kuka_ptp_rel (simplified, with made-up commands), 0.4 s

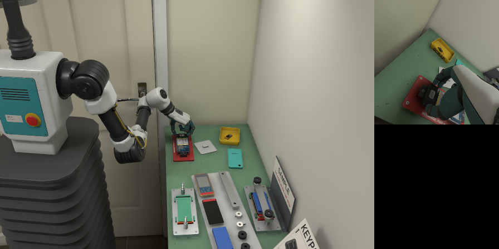R joints 8 14 92 -22 -93 77, 412 -420 51, 0 0 -100, 16 -99 0, 47, tips 15 15 124, 23 77 125, 7 77 125, -10 40 66, -22 39 59. Torso joints 458. Base. Camera -948 -572 986, 83 8 -55, 10 -100 1

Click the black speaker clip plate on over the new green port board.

PTP_REL {A1 0.07, A2 -0.01, A3 -0.11, A4 -0.01, A5 0.04, A6 0.00}
GRIP(22.4)
SET_thumb({thumb_x -0.9, thumb_y 2.0, thumb_z 0.1})
SET_index({index_x 0.0, index_y -1.2, index_z 0.1})
SET_middle({middle_x 0.0, middle_y -1.2, middle_z 0.1})
SET_ring({ring_x 0.0, ring_y 0.0, ring_z 0.8})
SET_little({little_x 0.2, little_y -0.6, little_z -0.2})
